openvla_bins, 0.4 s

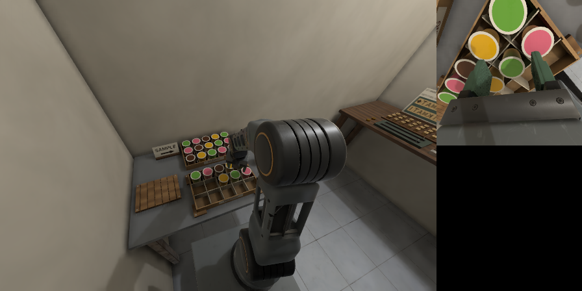R 92 99 709, 6 60 80, 95 22 -24, 64. Camera 662, 0 -72 -70

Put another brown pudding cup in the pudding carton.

185 104 161 110 107 114 173
